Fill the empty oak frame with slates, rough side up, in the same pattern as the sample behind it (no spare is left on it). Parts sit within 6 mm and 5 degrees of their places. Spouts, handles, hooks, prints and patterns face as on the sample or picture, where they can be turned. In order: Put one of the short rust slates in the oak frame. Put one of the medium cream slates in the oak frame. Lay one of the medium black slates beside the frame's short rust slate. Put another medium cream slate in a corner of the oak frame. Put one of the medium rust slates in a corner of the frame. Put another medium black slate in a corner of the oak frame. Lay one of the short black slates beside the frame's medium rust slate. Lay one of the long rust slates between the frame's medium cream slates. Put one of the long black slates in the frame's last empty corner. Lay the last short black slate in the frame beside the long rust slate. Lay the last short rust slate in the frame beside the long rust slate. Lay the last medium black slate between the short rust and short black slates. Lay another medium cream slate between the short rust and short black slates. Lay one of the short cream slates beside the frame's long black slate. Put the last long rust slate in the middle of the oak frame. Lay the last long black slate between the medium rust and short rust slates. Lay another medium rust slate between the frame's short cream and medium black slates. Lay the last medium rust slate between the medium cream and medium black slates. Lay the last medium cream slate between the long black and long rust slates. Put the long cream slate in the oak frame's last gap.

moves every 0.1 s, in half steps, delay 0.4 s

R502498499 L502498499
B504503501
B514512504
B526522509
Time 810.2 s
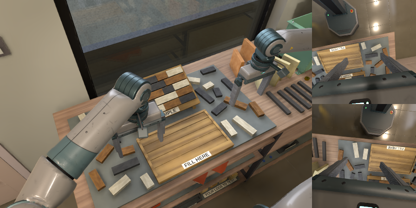C550 R588675400500600500409500460128e671620414 L485664341500600500409500460128e442610269

B535530512
B539534513
B538533512
B530526510
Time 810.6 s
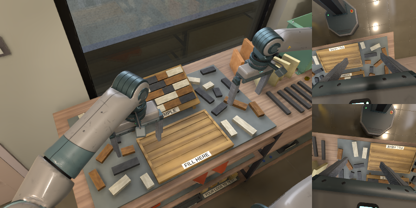C550 R581675402499600500409499458128e662620418 L479663342499600500409499458128e435610270

B517515506
hold
hold
hold
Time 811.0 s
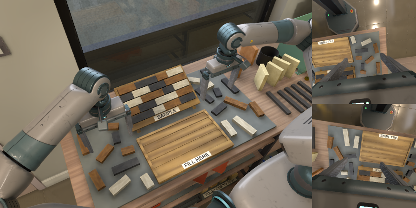C550 R555675411501600500411501455128e638620429 L455665347501600500411501455128e417610272

hold
hold
L496502501
R503498498
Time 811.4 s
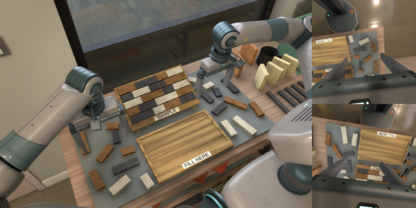C550 R556674410500600500411500455128e637620429 L456663346500600500411500455128e415610272

hold
hold
hold
hold
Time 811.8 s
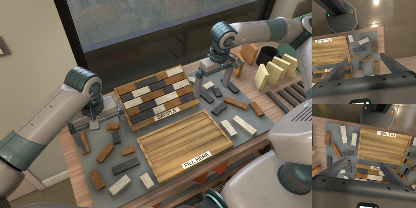C550 R554675411500600500411500455128e636620429 L454665347500600500411500455128e415610272

R508498497500500500460 L504500505500502500460
R515500493500500500460 L506500511500502500460
R527504492500502500460 L510506520500504500460
R535510490500502500460 L514514527500504500500
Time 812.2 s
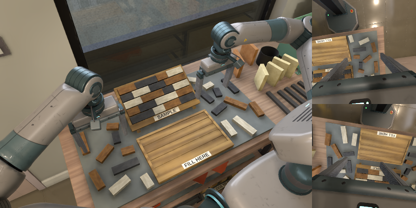C550 R555675411500600500411500455128e636620429 L454664347500600500411500455127e415610272

R541520488500502500460 L515526536500504500500
R543528487 L515538539500504500500
R545540486 L516550541501506502500
R545548486 L517560538
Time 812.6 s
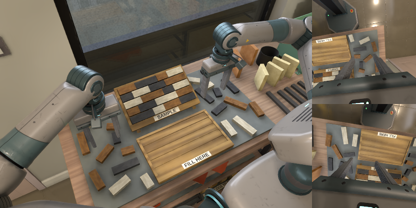C550 R558676410500600500410500456056e639621429 L455665349500600500410500457073e415610275

R546558484500502500500 L518572539501506502500
R546564487 L515580539e500522548
R546572484 L515590539502506499500e501528550
R546580487500502500500 L516598541
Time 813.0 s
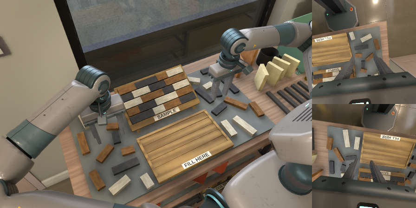C550 R565682408500600500410500456046e646625429 L458673356500600500409500459073e416611283

R545588486e545552493 L515608539502506499500
R545594486e545550490 L516616541
R546602484 L515624539501504502500
R545604486500502500500 L517628538501504502500e505556562
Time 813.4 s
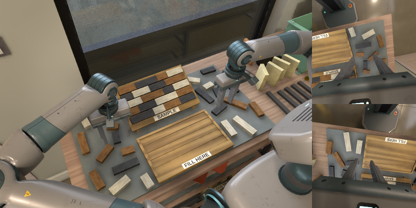C550 R572693406500600500410500457046e654632428 L460688363500600499408500462073e416615291

R539594488 L513614533501506502500
R531578488 L511596527
R523556490 L508568517502504499500
R514534495 L506542511
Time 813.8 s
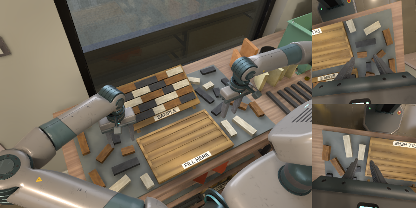C550 R579710404500600500409500458046e661641426 L462708370500600499407500464073e416624301

R508516497 L502520503
L501506502
hold
R500498497
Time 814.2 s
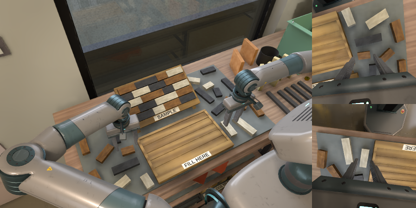C550 R584721402500600500409500458046e665648424 L464722374500600499406500466073e417631307

hold
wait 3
R500496497 L502496496
hold
hold
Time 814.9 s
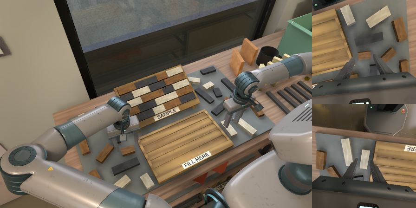C550 R584722402500600500409500458046e665648424 L464723374500600500406500466073e417631307

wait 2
L499506498
L496516498
L496530498
L499540498
L500540497501502502500
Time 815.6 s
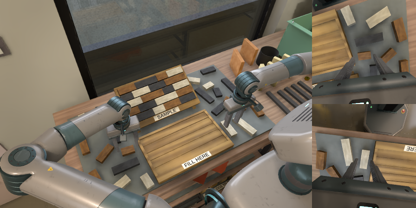C550 R584722402500600500409500458046e665648424 L464722374500600500406500466073e417631307

L502534499
L502524499
L500514500
hold
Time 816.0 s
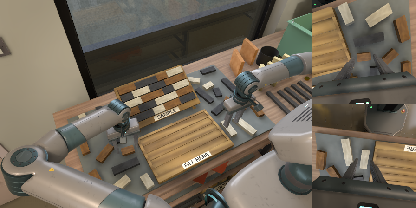C550 R584722402500600500409500458046e665648424 L464728374500600500406500467073e417635308

hold
hold
hold
L500498497500500500460
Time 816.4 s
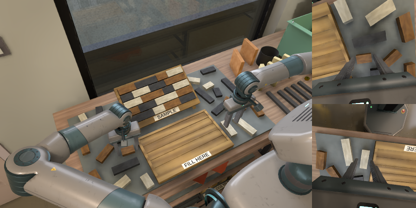C550 R584722402500600500409500458046e665648424 L464732374500600500406500467073e417636308

L500498497500500500460
L500498497500500500460
L502498499500500500490
L502486499500500500490e501488502
L502466499500500500490e502476499
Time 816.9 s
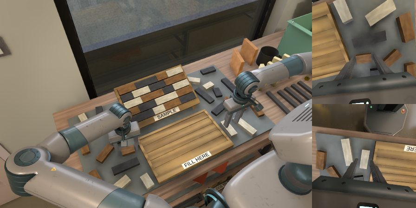C550 R584722402500600500409500458046e665648424 L464732374500600500406500467057e417636308

L505446496500498500500
L509432495
L524436489500496500500
L545450480500494500500
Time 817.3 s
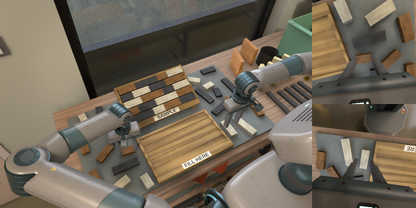C550 R584722402500600500409500458046e665648424 L464730374500600500406500467057e417635308

L571470470500492500500
L595486459500492500500
L612498451499490498500e525492554
L619504448499490498500
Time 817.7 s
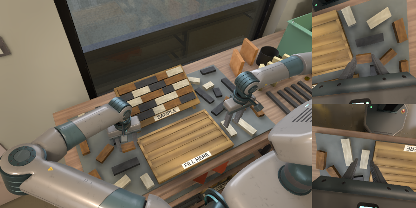C550 R584722402500600500409500458046e665648424 L467720372500600500406500465057e417630307

L613506450499490498500
L598506457499490498500
L574504468499492498500
L547504479
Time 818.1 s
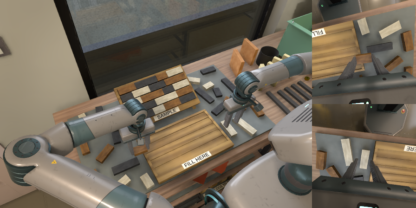C550 R584722402500600500409500458046e665648424 L483719366499600500408500460057e420628314

L526502488
L512500493500498500500
hold
hold
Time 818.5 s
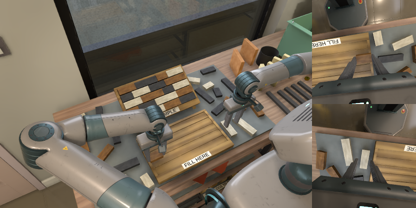C550 R584722402500600500409500458046e665648424 L497720360499600500410499456057e425628323

hold
hold
R499508498 L499506498
R496518498 L499514498500500497500
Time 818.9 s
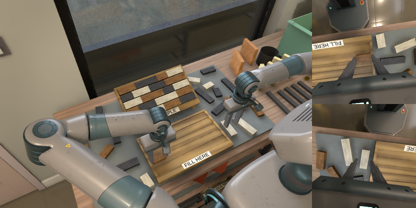C550 R584722402500600500409500458046e665648424 L499720359500600500411499455057e425628325

R496532498 L500524497
R496538498 L500528497
R499540498 L499528498
R500534497 L499524498
R502524499 L498518497
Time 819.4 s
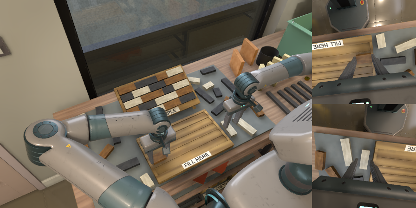C550 R583724402500600500409500458046e665650424 L498722359500600500411500455057e425630324

R502514499 L498512497
hold
hold
R499498498
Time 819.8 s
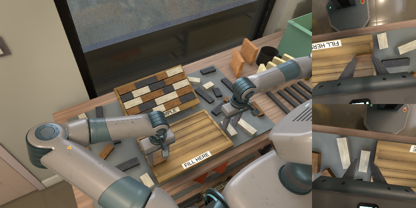C550 R583731402500600500409500458046e664653424 L498727359501600500411501455057e425634325

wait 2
R499498498500502500460 L500498497500500500513
R500498497500502500460
R500498497500500500467
hold
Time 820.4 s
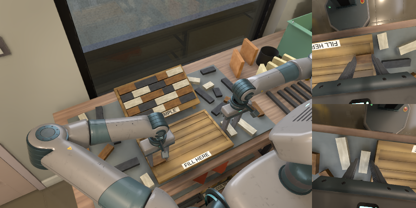C550 R583731402500600500409500458045e664654424 L498728359501600500411500455059e425634325

R502488499 L500490497
R502466499 L500474497
R499446498500504500500 L497456500e504464495
R498434497500508500500 L492446503500502500500
R495436496500518500500 L480448513500504500500
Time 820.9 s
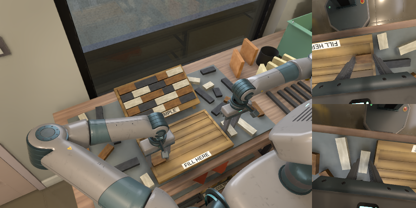C550 R583731402500600500409500458033e664654424 L498728359501600500411500455070e425634325

R488450497500530500500 L461460525500506500500
R480466498500542500500e477478510 L438474541500506500500
R474482495500548500500 L416484555500506500500
R469490496500550500500 L402492566501508502500
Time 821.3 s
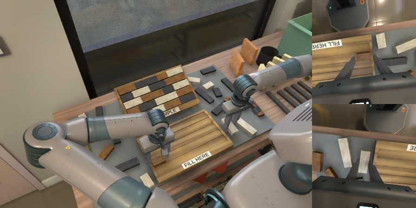C550 R583723402500600500408500461033e665649425 L497721359501600500410500455070e424628323

R468494495500550500500 L395496574501508502500
R468496495500550500500 L396498578501508502477e493506488
R468498495500550500500 L397498580501508502500e498504497
R468498495501550502500 L399498581501508502500e501502504
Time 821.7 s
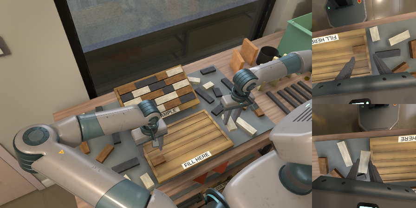C550 R580718402500600500401500483033e660646426 L487717367501600499409501459070e421627316

R468500495501550502500 L400498583501508502500
R468498495501550502500 L401498585501508502500
R466498496500550500500 L404498588501508502500
R468498497500550500500 L405500589501508502500
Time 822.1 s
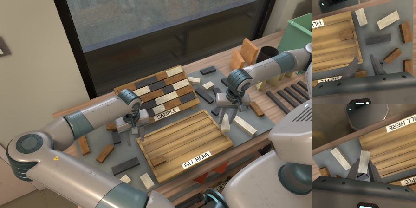C550 R574718402500600500401500512033e654647428 L470717380501600499407500463047e420628314

R468500495500550500500 L408504590501508502500e524518550
R468502495500550500500 L409508591501508502500e530520558
R468502495501550502500 L411512594502508503500e538526572
R469504496501550502500 L414518598502508503500e547532580
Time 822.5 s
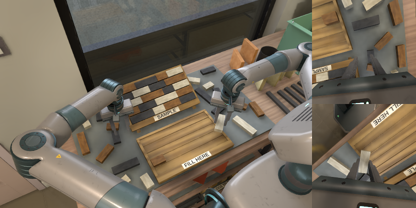C550 R568718401500600500410500543033e648648430 L451717396501600499405501468047e422630319

R469506496500550503500 L415522599502508503500
R472506496498552501500 L424524592502508503500
R475506497498552501500 L436524578501508502500
R482504496500544500500 L454522558
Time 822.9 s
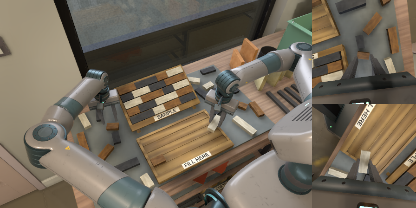C550 R563718401500600500424500565033e641649431 L438718410501600499404501472047e427634329

R489504496500532500500 L471516538502504503500
R495502496 L486508521502502503500
R498500497500508500500
hold
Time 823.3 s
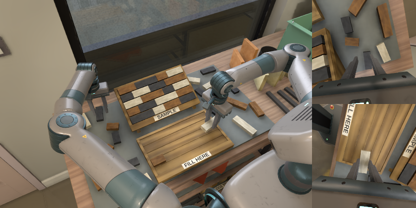C550 R559720400500600500446500584033e637651432 L425722424501600499403501477047e437641343

hold
hold
R502506499 L500506497
R503514498 L500516497
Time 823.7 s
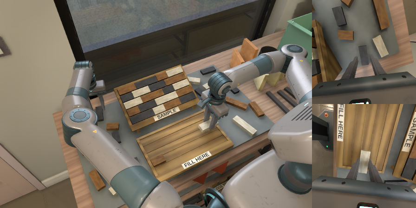C550 R557720400500600500455500589033e636651432 L422724428500600500403500478047e440643346

R503522498e499510498 L500526497
R502528499 L502530499
R502526499 L502528499
R502524499 L503526498
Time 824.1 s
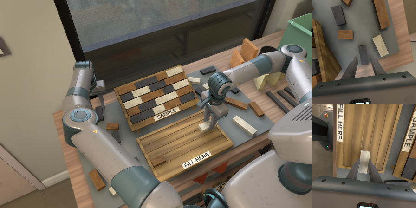C550 R557721400500600500455500589033e636652432 L422725428500600500403500478047e440644346

R504516499 L502516496
R504510499 L502510496
hold
R502502499
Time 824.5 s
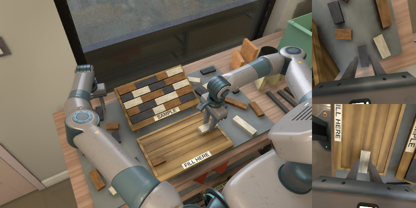C550 R558726400500600500455500589033e636654431 L422730429500600500403500478047e441647346

hold
hold
hold
hold
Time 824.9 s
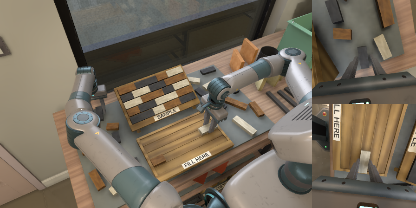C550 R558727400500600500455500589033e637655431 L422732429500600500403500478047e441648346

R500500497500500500513 L502498499500500500460
L502498499500500500460
L502498499500500500460
R502498499 L502498496500500500490
R502494499 L502494496500500500490
R502480499 L502476496500500500490
R500462500 L502454496
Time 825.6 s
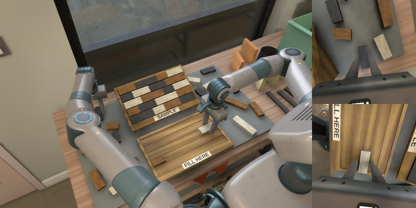C550 R558728400500600500455500589046e637655431 L422732429500600500403500478032e441648347

R501450504500502500500 L507434492500504500500e492462493
R503444510502506499500 L513426485500510500500e488454484
R504452528500512500500 L527432466500522500500e470452465
R504466548500516500500 L545444447500532500500e457454448
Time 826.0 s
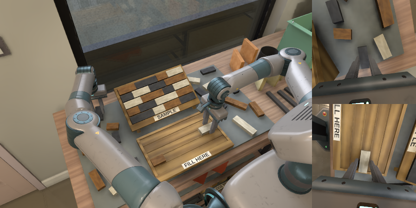C550 R558725400500600500455500589046e637654431 L422729429500600500403500478032e440646346

R505480575500520500500 L565456424500540500500e444458425
R506488592500522500500 L586464408499542498500e445462419
R504494603502522499500 L599472400499544498500e451468424
R502496607503522500503 L607478399498544497500e461474434
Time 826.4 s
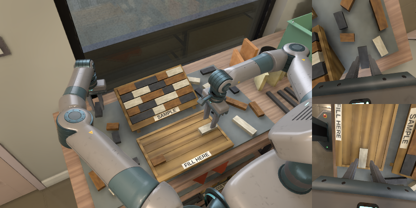C550 R558717406500600500461500592046e638649431 L427718423499600500400499491032e435638340

R499498610503522500500 L611484401498544497500e470480445
R498498611501522502500 L613486404498544497500e477484454
R495498611501522502500 L616490408499544498500e484488467
R494498609503522500500 L619492412499544498500e491488479
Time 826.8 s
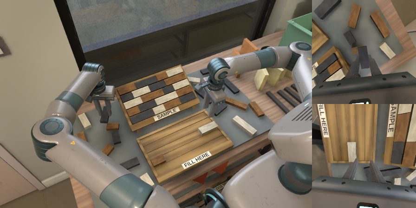C550 R559716420501600500472501596049e643648431 L440714410499600501401499512032e426631326

R491498609503522500500 L622496415499544498500
R488500608503522500500 L624500421499544498500
R485502608503524500500 L628504426499544498500
R482506608502522499500 L630510429499544498500
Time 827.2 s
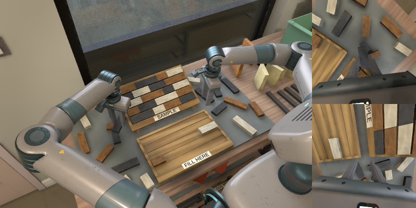C550 R558716439500600499484501599049e643647431 L459712395499600501407499536032e422628319

R481510606502522499500 L632514435499544498500e525504549
R478514606503522500500 L635520438499544498500e538502565
R475518605503522500500 L635524443499544498500
R473522602503522500500 L633526447499544498500
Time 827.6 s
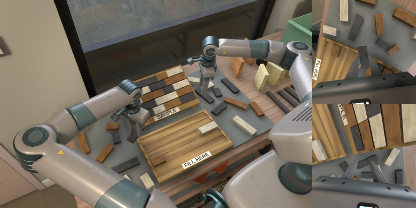C550 R556717457500600499497501600049e637648432 L479713382499600501419499558032e423627321

R476522590503522500500 L618526456499544498500
R478522573503522500500 L597524465499542498500
R484516548503518500500 L567518476499534498500
R488510527503512500500 L542512482499522498500
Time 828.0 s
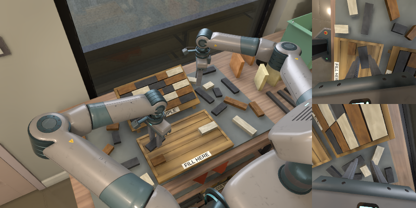C550 R552720475500600499510501599049e625649432 L501717373499600500436499577032e430628332

R494504512 L521506491
hold
L503500498502502499500
hold
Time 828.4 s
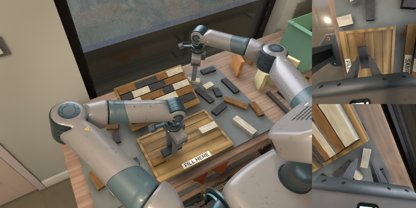C550 R549723485500600499521501598049e616651432 L514720368500600500453500588032e437630342

hold
L499498498
R500502497 L499502498
R500510497 L499508498500500503500
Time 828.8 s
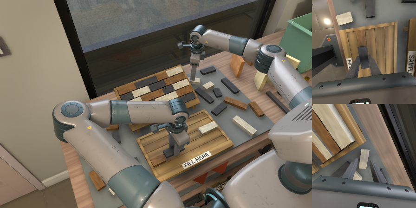C550 R549723486500600500522500598049e615651432 L516721368501600500455500589032e438631342

R500522497 L500518497
R500530497 L500526497
R500534497 L500528497
R500530497 L499526498
R500524497 L498520497
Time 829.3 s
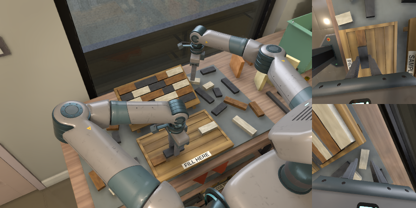C550 R549724486500600500522500598049e615652432 L515722368500600500455500589032e438632343

R500514497 L498514497
R500508497 L498508497
hold
hold
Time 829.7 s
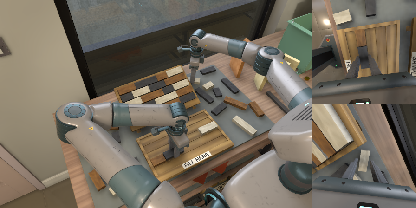C550 R549730486500600500522500598049e614654432 L515726368500600500455500589032e438635343

hold
hold
hold
R500498497500500500460 L500498497500500500513
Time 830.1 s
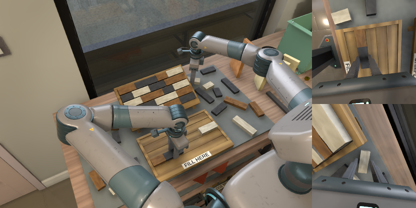C550 R549732486500600500522500598049e614655431 L515728368500600500455500589032e438636343

R500498497500500500460
R500498497500500500460
hold
R500494497 L502496499
R500476497 L502482499
